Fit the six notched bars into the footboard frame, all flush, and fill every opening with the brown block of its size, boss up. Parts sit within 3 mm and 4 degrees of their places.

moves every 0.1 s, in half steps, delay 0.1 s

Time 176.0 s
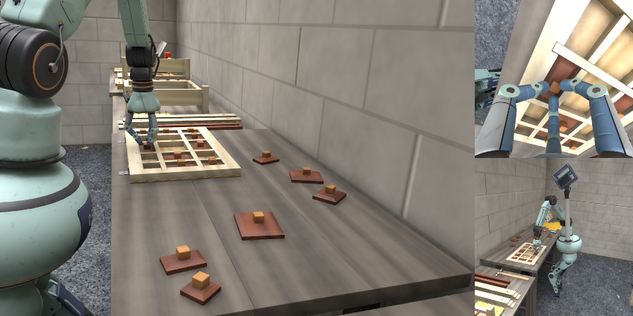C520 R434589532502600501596498530023t500483643i518510644m482510644e431456481

R527486419498490500500t500494503i503502502m497502502
R534496404498488500500t500495502i503502502
R535500399498486500500
R535500397498486500500t500498500m499501500
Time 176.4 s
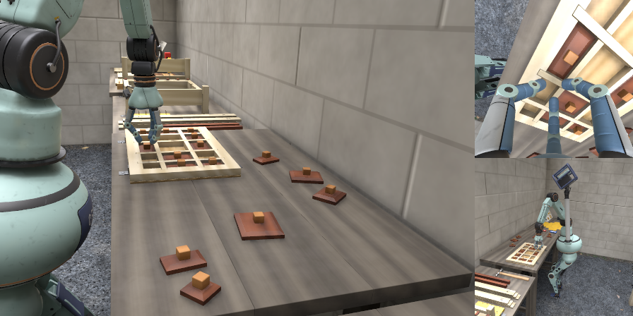C520 R438585520502600501594498535030t500477646i520512646m480511646e433449470

R535500397500486500500i501501500m499501500
R535500397500488500500
R538500401498488500500
R554500414498486498500
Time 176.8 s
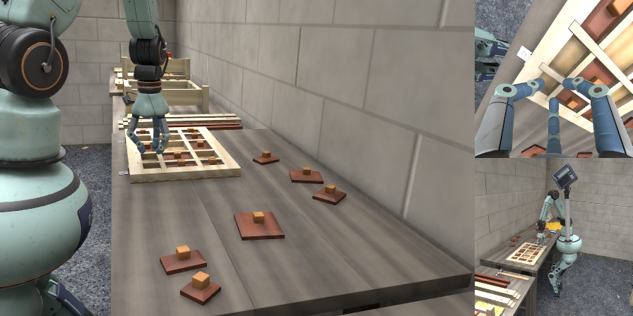C520 R446585498501600501590498544034t500475646i521513646m479513646e438443459

R573500425498486498500
R579500425498486500500
R577498424498488500500
R572498421498488498500
